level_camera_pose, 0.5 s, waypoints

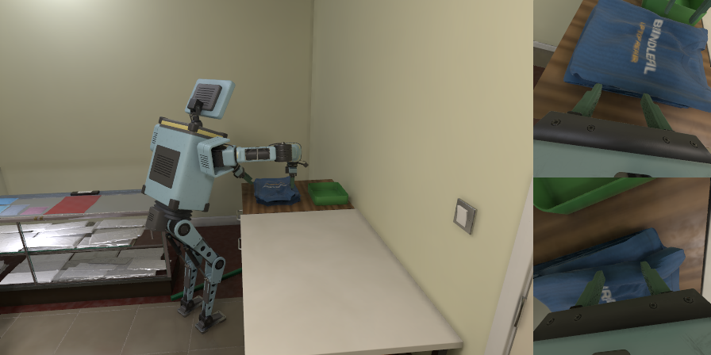R 151 779 2005, -1 100 0, 0 0 -100, 64. L -118 786 2097, 71 70 7, 10 -1 -99, 69. Base. Camera 875, 0 34 94, 100 1 0
R538695751499600500500500400064 L471697774571570507510499401069 B500500500

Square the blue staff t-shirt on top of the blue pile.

R538687745499600500506500400054 L470697774
